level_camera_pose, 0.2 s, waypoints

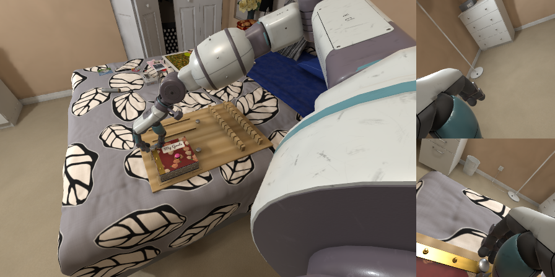R -213 527 491, 2 100 1, -98 2 -21, 26, tips 21 35 153, 33 81 154, 9 81 154. L -712 226 -61, 0 100 0, 87 0 -50, 119, tips 22 14 152, 30 -130 154, 6 -130 154. Base. Head -60 45. Camera 1300, 0 71 71, 100 0 0
R447632373502600501402502479026t500500500i500500500m500500500 L322556235500600500587500450119t500500500i500500500m500500500 B500500500 E500500

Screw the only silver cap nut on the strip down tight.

R447632373502600500409501458026m499500500 E501500
